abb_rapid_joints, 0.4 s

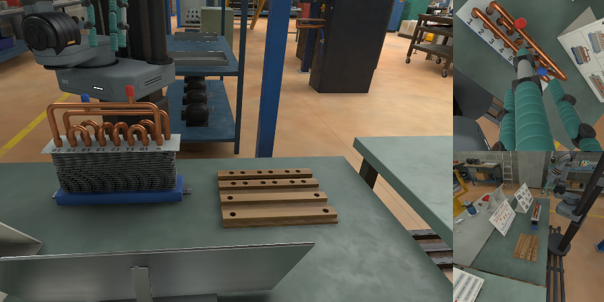R joints -14 -88 -16 113 -48 91 -40, 265 280 366, 31 18 -93, 81 45 36, 51. Torso joints 754. Base. Camera 773 774 483, -80 -34 -49, -41 91 3
MoveAbsJ [-14.1,-87.8,-15.6,113.3,-47.7,91.0,-40.4], vmax, fine, tool0;
g_MoveTo 51.3;
Set_torso [754.2];
Set_base [0.0,0.0,0.0];

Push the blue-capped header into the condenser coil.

Stop;
